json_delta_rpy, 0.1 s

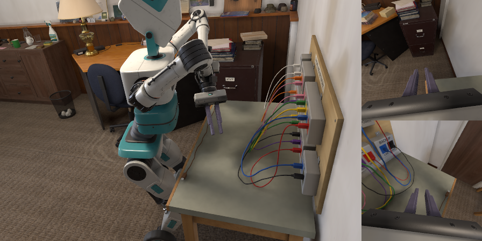R 332 -257 152, 15 -65 -74, -98 -21 -1, 22. L 313 310 142, 12 66 -74, 98 -18 0, 22. Base. Camera 336 -1166 769, -14 84 -52, 99 9 -11

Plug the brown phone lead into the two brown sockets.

{"right": {"position": {"x": -14.2, "y": -8.6, "z": -7.4}, "rotation": {"roll": 0.0, "pitch": 0.0, "yaw": -2.8}}, "left": {"position": {"x": -8.8, "y": -1.0, "z": -5.1}, "rotation": {"roll": 0.0, "pitch": 0.2, "yaw": 2.1}}}
